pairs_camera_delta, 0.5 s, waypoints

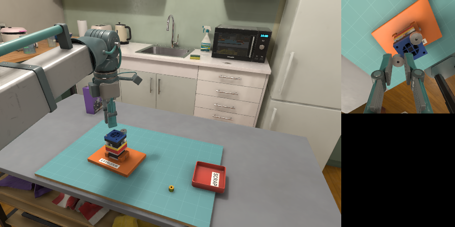R -186 21 644, -5 88 47, 56 41 -72, 19. Camera 1271, 4 -88 -47

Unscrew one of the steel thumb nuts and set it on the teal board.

position x=+28 y=-13 z=+91 rotation rx=-2.8 ry=+61.7 rz=+32.6 grip=-6
